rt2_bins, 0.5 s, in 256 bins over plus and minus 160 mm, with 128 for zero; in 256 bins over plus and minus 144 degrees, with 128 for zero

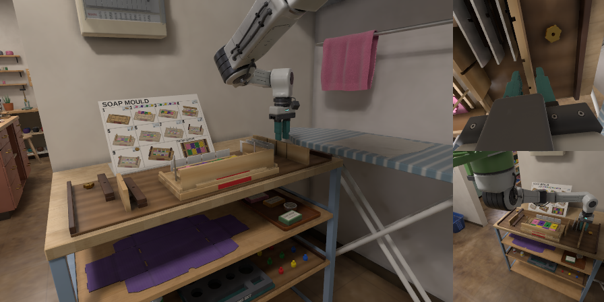R 800 -306 932, 0 0 -100, -1 -100 0, 27. Base. Camera 25 407 1162, 83 -49 -26, -51 -86 -5

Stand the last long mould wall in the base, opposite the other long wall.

0 130 128 109 128 128 128 199 128 128 128
